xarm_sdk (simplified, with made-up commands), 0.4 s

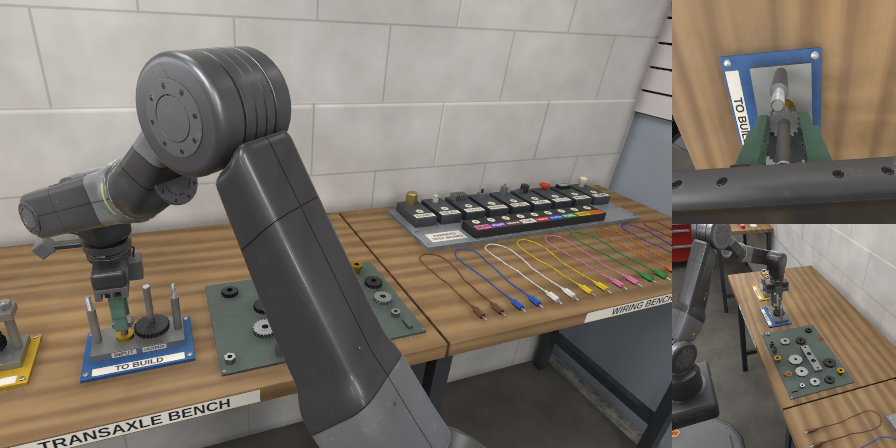R 552 295 61, 0 0 -100, 100 -3 0, 29. Base. Camera -138 215 564, 82 -36 -45, -38 -92 6
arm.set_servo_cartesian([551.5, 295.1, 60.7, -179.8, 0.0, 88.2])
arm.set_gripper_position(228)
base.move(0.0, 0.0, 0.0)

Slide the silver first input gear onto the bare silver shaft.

arm.set_servo_cartesian([550.8, 295.7, 42.2, -179.9, -0.1, 88.2])
arm.set_gripper_position(0)
base.move(-0.1, 0.2, 0.0)
